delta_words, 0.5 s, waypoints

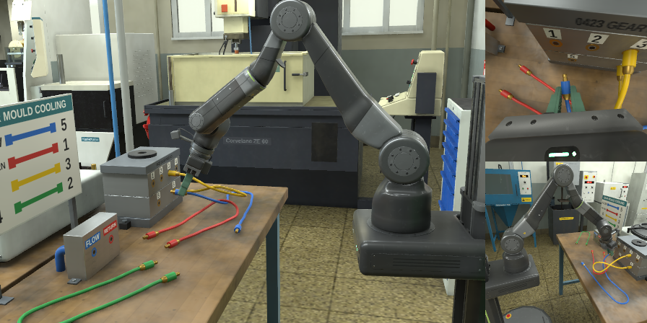R -188 427 1426, -44 90 1, 3 0 100, 16. Base. Camera 527, -1 23 97, 100 3 0

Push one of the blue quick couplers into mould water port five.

R left 25 down 32 away 7 cw 12 close 16 B500500500
